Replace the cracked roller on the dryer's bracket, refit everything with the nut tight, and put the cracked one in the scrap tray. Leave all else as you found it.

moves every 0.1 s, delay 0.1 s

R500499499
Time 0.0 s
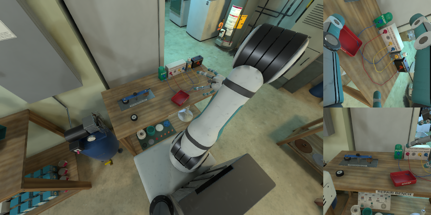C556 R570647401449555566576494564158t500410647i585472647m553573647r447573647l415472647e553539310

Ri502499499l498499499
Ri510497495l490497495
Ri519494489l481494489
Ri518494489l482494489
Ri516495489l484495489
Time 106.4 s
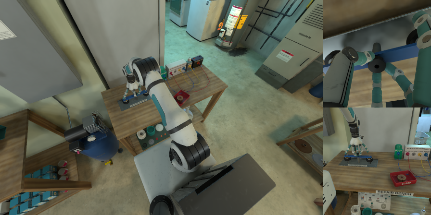C557 R438704422500600500572500430027t500479647i589471645m513516646r487518647l400467640e482583350

Rt500500499m500501499
Rt500499499i502499499m500501499r499501499l499500499
Rt500496499i503499499m502503499r498502499
Rt500496500
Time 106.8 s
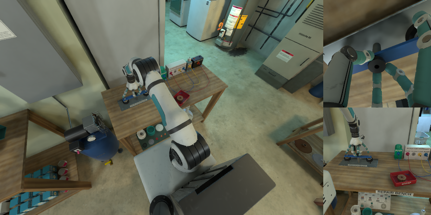C557 R438704422500600500566500425030t500477646i590471644m513518646r486519646l400468640e482584350

R502499499500492501500t500498500i506498497m501502500l497499498
R502499499500477501500t500499501i512496493m501502501r500501501l493497494
R501498499500463500500i513496492l491497493
R501498500500453500500i513496491l492497493
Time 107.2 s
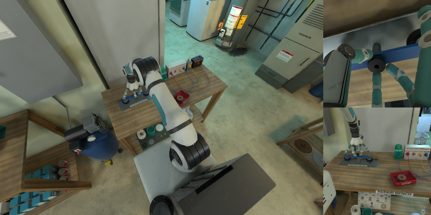C557 R438704422500600500581500442036t500474646i599468640m515520646r484521646l395466636e482583350

R501499500500448500500i510497492l494498495
R502499500500446500500i508497494
R501499499500446500500
R501499499500447501500i503499497l499500499
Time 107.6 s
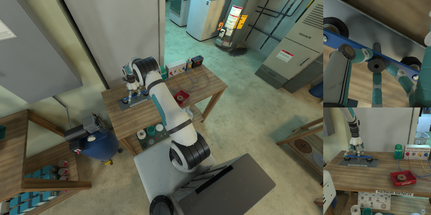C557 R438703422500600500599500514036t500474647i611464631m515521646r485521647l388464630e482584350

R501499499500447501500
R502499500500447500500
R502499500500447500500
R501499499500446500500l498499498
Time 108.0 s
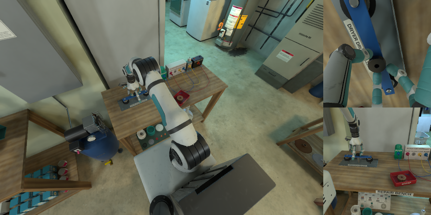C557 R438704422500600500561500579036t500474647i612463629m515521646r485521647l389464631e482583350

R501499499500446500500
R501499499500447500500
R501499500500447500500
R502499500500447500500
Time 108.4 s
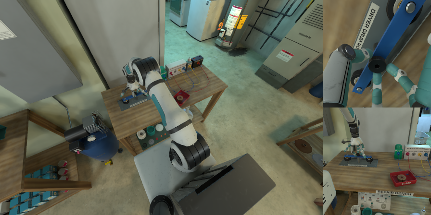C557 R438704422500600500487500599036t500474647i613463629m515521646r485521647l387463629e482583350

R502499499500447500500
R501498499500446500500
R501498500500446500500
R501499500500447500500
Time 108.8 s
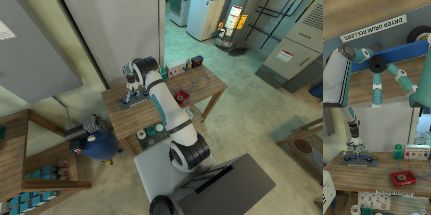C557 R438703422500600500420500560036t500474647i613463629m515521646r485521647l387463629e482583350

R502499499500447500500
R501499499500447500500
R501499499500447500500
R501499500500446500500
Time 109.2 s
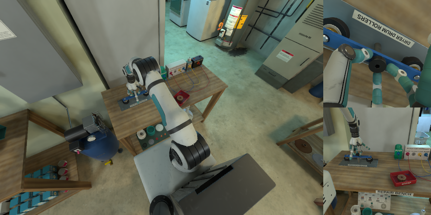C557 R438703422500600500401500487036t500474647i613463629m515521646r485521647l387463629e482583350

R501499500500446500500
R502499499500447500500
R502499499500447500500
R501499500500447500500
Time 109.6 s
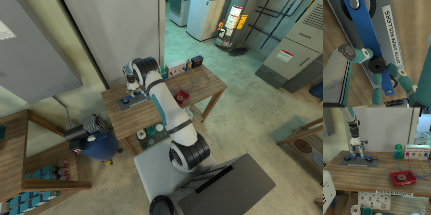C557 R438704422500600500439500420036t500474647i613463629m515521646r485521647l387463629e482583350

R501499500500446500500
R501499499500448500500
R501498499500454501500
R501499499500464501500t500503500m499499501r502498500
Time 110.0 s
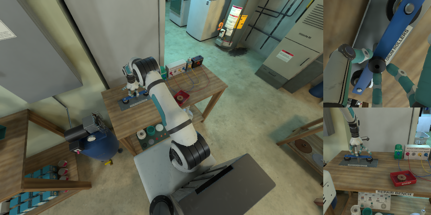C557 R438704422500600500512500401036t500474647i613463629m515521646r485521647l387463629e482584350

R502499500500481500500t500505500m498497501r503496500
Rt500505500m497496500r503495500
Rt500505500m497495500r503495500
R501499499500505500500t500500499m496495500r502497500
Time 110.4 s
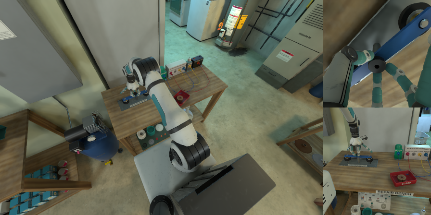C557 R438704422500600500536500407029t500478647i613463629m514519647r487518647l387463629e482583350

R501499499500519500500t500505497i499500501m497496497r503496497l501500501
R501499500500534500500t500512493i497501503m494492494r506491494l503501503
R501499500500545500500t500519490i495502504m491489491r509488491l506502506
R501499500501551500500i494502505m490488492r509488492l508503507
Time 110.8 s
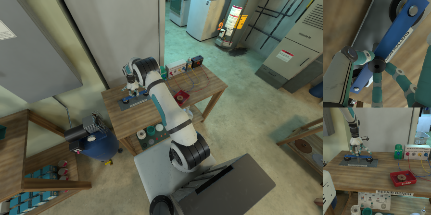C557 R438704422500600500502500400026t500479646i611464630m513517646r488517646l388464630e482584350

R502498500501553500500i494502505l507502506
R502498499500553500500i494502505l506502505
R501498500500553501500i494502504r508487492l506502504
R501498500500554500500t500516491i494502504
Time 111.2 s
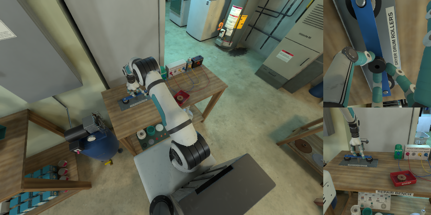C557 R438704422500600500431500427025t500480646i604466636m513517646r488517646l396466637e482583350

R501498500500554500500i494502504
R501498500500553500500i494502504l505502503
R502498500500553500500i494502504l506502504
R502498500500554500500i493502504l506502504
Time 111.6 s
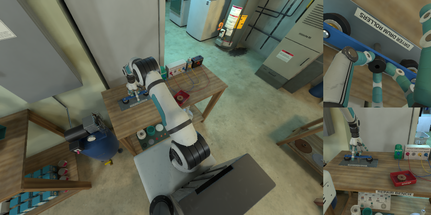C557 R438704422500600500400500497025t500480646i597469641m513517646r488517646l402468641e482584350

R502498500500554500500i493502503
R502498500500553500500
R501498500500553500500
R502498500500554500500
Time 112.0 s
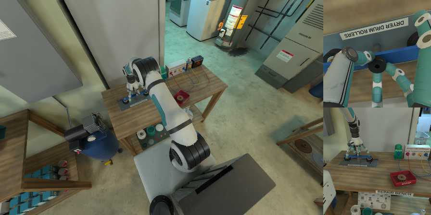C557 R438704422500600500427500569025t500480646i590471644m513517646r488517646l407470644e482584350

R502498500500554500500
R502498500500553500500
R502498500500553500500
R502498500500554500500
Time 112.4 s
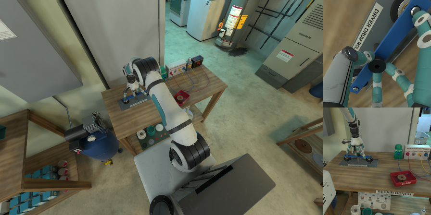C557 R438704422500600500497500600025t500480646i589471644m513517646r488517646l407470644e482584350

R502498500500554500500
R502498500500553500500
R502498500500553500500
R502498499500554500500
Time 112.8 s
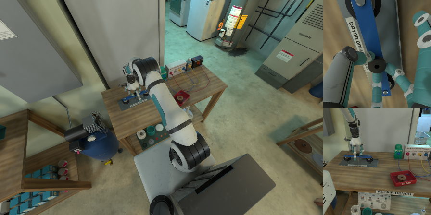C557 R438704422500600500569500573025t500480646i589471644m512517646r488516646l407470644e482584350

R502498499500554500500
R502498499500553500500
R502498499500553500500
R502499499500553500500
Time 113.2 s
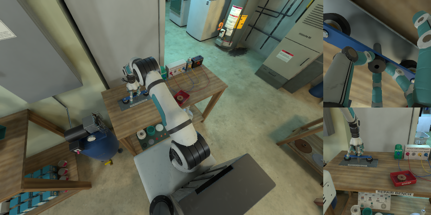C557 R438704422500600500600500503025t500480646i589471644m512517646r488516646l407470644e482584350

R502499499500553500500t500513494i500500501m493490494r507491495l499500499
R502498499500548500500t500505498i500500501m497496498r503496498l500500499
R501498499500540500500t500499500i499500500m501500500r500501500l499500500
R501499500500525500500i499500500m500501500l500500501
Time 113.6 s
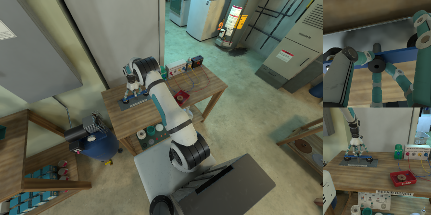C557 R438704422500600500577500436027t500479647i590471645m513517646r488517647l407470644e482583350

Rt500500499m500501499r499501499
Rt500500499m500501499
R501499499500500500500t500498500i505499498m501502500r498502500l498499498
Rt500497500m502503500r498503500l498499498
Rt500497500i504499498m501502500r498502500l499500499
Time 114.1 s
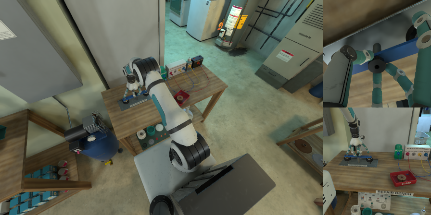C557 R438704422500600500566500425031t500477646i589471645m514519646r486519646l407470644e482584350

Ri509497495m501501500r499501500l491497494
Ri513496492l481494486
R502499500500493500500i513496492l483494488
R502499500500478500500i511496491
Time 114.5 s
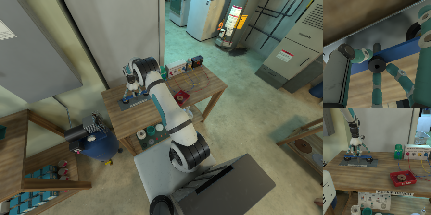C557 R438704422500600500566500425036t500474646i599468640m515521646r485521646l403469642e482584350

R501499500500464500500i508497493
R501499499500454500500i506498495l496499497
R501499499500449500500l496499496
R501498499500447500500r500501500
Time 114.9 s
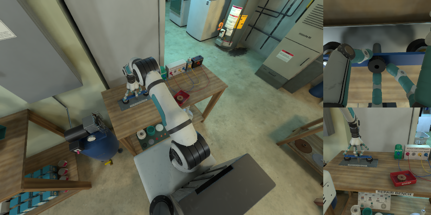C557 R438704422500600500593500463036t500474646i611464631m515521646r485521646l392465633e482584350

R501498500500446500500l496499496
R502499500500446501500l498499498
R502499500500447501500l495499496
R502499499500447500500l498499498
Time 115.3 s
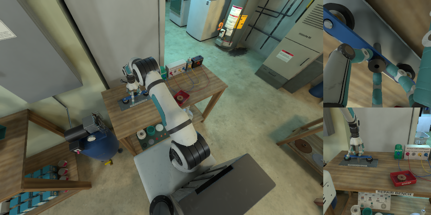C557 R438704422500600500592500540036t500474646i613464630m515521646r485522646l392465633e482584350

R501499499500446500500l496499496
R501499499500446500500l496499496
R501499500500447500500l496499496
R501499500500447500500
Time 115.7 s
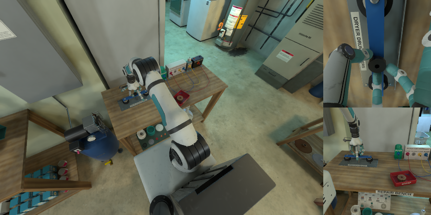C557 R438704422500600500537500593036t500474646i612464630m515521646r485522646l391465633e482583350

R501499499500447500500
R502499499500447500500
R502499499500446500500
R501499500500446500500
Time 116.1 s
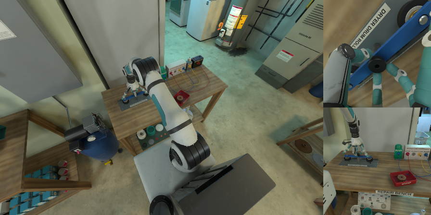C557 R438704422500600500461500592036t500474646i612464630m515521646r485522646l391465633e482583350

R501498500500447500500
R501499499500447500500
R501499499500447500500
R501499500500446500500
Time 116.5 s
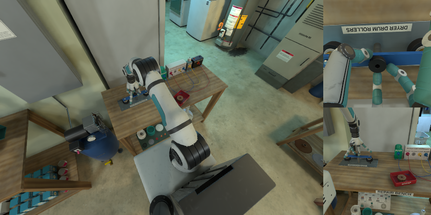C557 R438704422500600500407500537036t500474646i612464630m515521646r485522646l391465633e482583350

R502499500500446500500
R502499499500447500500
R501498499500447500500
R501498500500447500500
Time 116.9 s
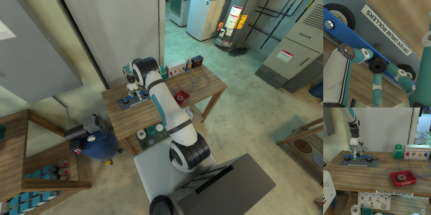C557 R438704422500600500408500460036t500474646i612464630m515521646r485522646l391465633e482584350

R501499500500446500500
R502499499500446500500
R501499499500447500500
R501499499500448501500
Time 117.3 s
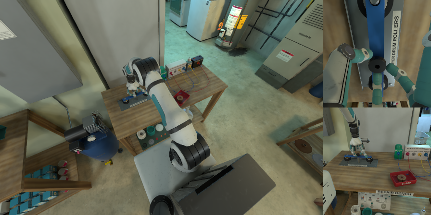C557 R438704422500600500464500407036t500474646i612464630m515521646r485522646l391465633e482584350

R501499500500453501500
R502499500500463500500t500501500m499499500r500499500
R502499500500479500500t500504500m497497500r502496500
R501499499
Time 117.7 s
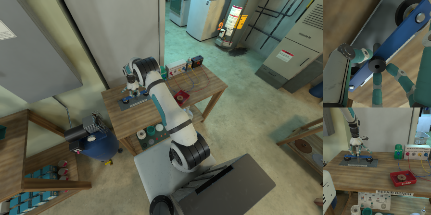C557 R438704422500600500529500404036t500474646i612464630m515521646r485522646l391465633e482584350

Rt500504500m497496500
R501499499500505500500t500504500m498496500r503496500
R502499500500518500500t500500501m498496500r500500501
R501499500500532500500t500503498m498497498r502497498
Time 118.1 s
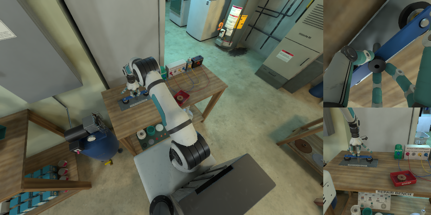C557 R438704422500600500533500406028t500478646i612464630m513518647r486519647l391465633e482584350

R501499500500544500500t500509495i498501502m494493495r505492495l499499499
R501499500500550500500t500516491i494502505m491489492r508488492l502500502
R501499500500553500500i493502506m490489492r508488492l505501504
R501498500500554500500t500515492i494502505m490489492r508488493l506502505
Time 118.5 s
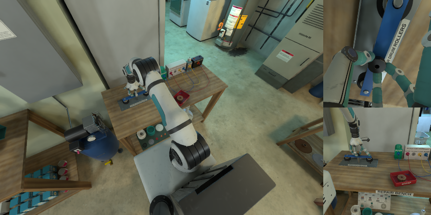C557 R438704422500600500475500403025t500480646i611464631m512516646r488518646l391465633e482584350

R501498500500554500500i494502505l506502505
R501498500501553500500i494502505l505502504
R502498500501553500500i494502504
R502498500500553500500
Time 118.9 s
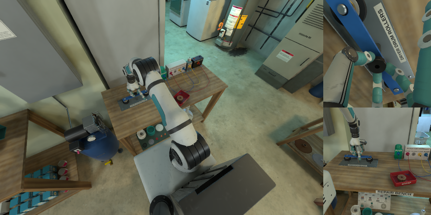C557 R438704422500600500414500449025t500480645i603467638m512516646r488517646l398467638e482584350

R501498500500554500500
R501498500500554500500i496501502
R502498500500553500500i495502503m489489492l501500500
R502499500500553500500
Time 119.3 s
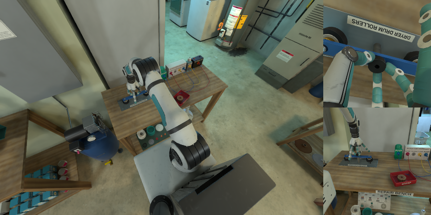C557 R438704422500600500403500525025t500480646i598468641m512516646r488517646l400467640e482584350

R502499500500554500500i495501503
R502498500500554500500l504501502
R502498500500553500500l506502503
R502499500500553500500
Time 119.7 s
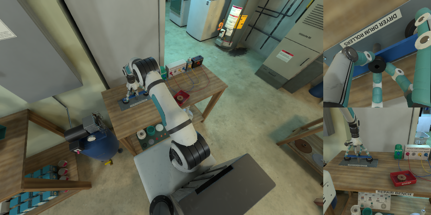C557 R438704422500600500449500586025t500480646i593470644m512516646r488517646l402468640e482584350

R502499500500554500500l505502503
R502498500500554500500l505502503
R502499500501553500500
R502499500501553500500
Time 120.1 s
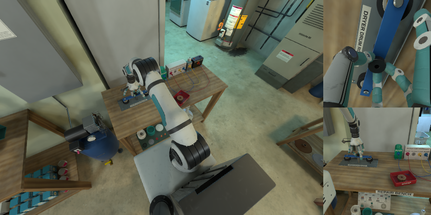C557 R438704422500600499525500597025t500480646i592470645m512516646r488517646l408470644e482584350

R502498499500554500500
R502499499500554500500
R502499499500553500500
R502498499500553500500
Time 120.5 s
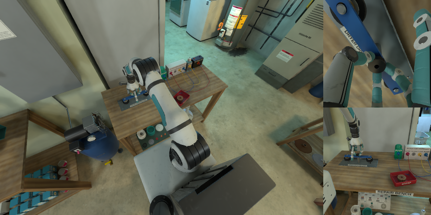C557 R438704422500600500586500551025t500480646i592470645m512516646r488517646l410471645e482584350

R502499499500554500500
R502499499500554500500
R502498499500553500500t500513493m490492493r507490494
R502499499500548500500t500505498m496496498r503496498
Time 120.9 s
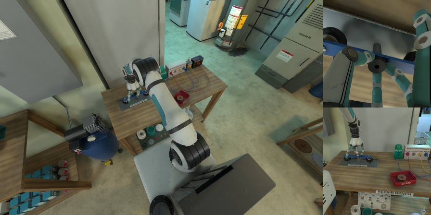C557 R438704422500600500597500475025t500480646i592470645m512516646r488517646l411471645e482584350

R501499499500541500500t500499500m501500500r500501500
R501499499500526500500m501500500
R501499500500511500500m500501500r500501500
Rt500500499m500501500r499500500
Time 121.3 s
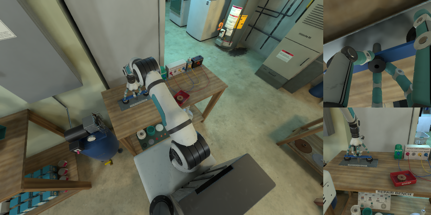C557 R438704422500600500567500426028t500478646i592470645m513517646r487518646l411471645e482584350

Rt500498500m501502500r498501500
Rt500497499m501503499r498502499
R501499499500499500500t500498500
R501499499500487500500t500498500i509497495m501502500r499501500l490497495
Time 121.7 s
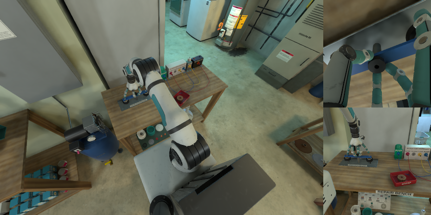C557 R438704422500600500566500425032t500476645i591470645m514519646r486520646l411471645e482584350

R501499499500472500500i515495490m501502501l484495490
R502499500501459500500t500499501i514496490r500501501l484495489
R502499500500451500500t500499501i508498494
R501498499500447500500i505499496l491497492
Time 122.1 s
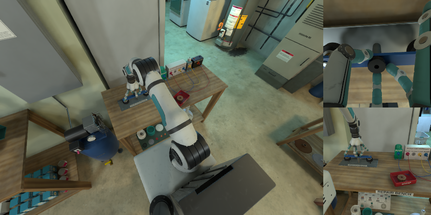C557 R438704422500600500592500461035t500474646i603466638m515521646r485521646l396466637e482584350

R501499499500447501500i505498495l493498494
R501499499500447501500
R502499500500447500500i504499496
R501498500500446500500
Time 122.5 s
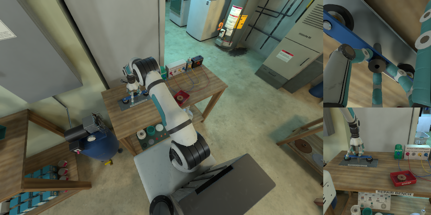C557 R438704422500600500593500537036t500474647i605466636m515521647r485521646l388464630e482584350

R501499500500446500500l499499499
R501499499500447500500i505498496
R502499499500447500500
R502499499500446500500
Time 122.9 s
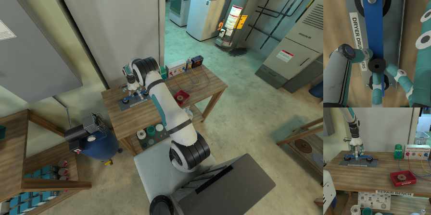C557 R438704422500600500539500592036t500474647i606466635m515521647r485521646l387463629e482584350

R501499500500446500500i504499497
R501499500500447500500i504499496
R501499500500447500500
R502499499500447500500i503499497
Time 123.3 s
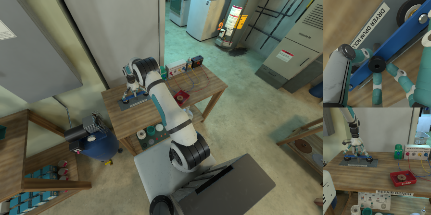C557 R438704422500600500463500593036t500474647i611464631m515521647r485521646l387463629e482584350

R501498499500447500500
R501498499500446500500
R501499500500446500500
R502499500500447500500
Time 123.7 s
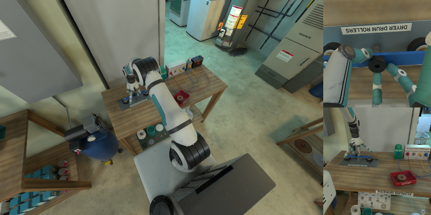C557 R438704422500600500408500539036t500474647i613463629m515521647r485521646l387463629e482584350

R502499500500447500500
R501499499500446500500
R501499499500446500500
R501499499500447500500
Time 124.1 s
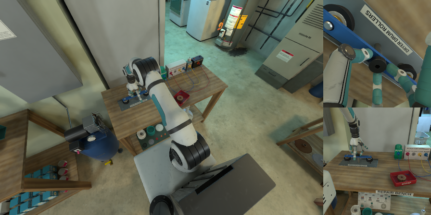C557 R438704422500600500408500462036t500474647i613463629m515521647r485521646l387463629e482584350

R501499500500447500500
R501499500500447500500
R502499499500447500500
R502499499500446500500
